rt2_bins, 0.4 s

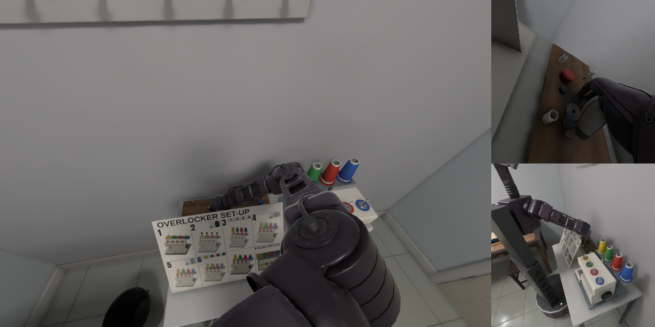R 475 -231 6, 3 1 -100, 90 44 3, 14, tips 14 20 91, 15 57 92, 6 37 55, -9 35 49, -18 34 44. Base. Head -45 46. Camera 108 -60 753, 49 -49 -72, -71 -71 0

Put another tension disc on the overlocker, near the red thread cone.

0 122 119 161 128 126 128 224 128 127 128 128 128 129 128 128 129 128 128 129 128 128 129 128 128 128 128 128
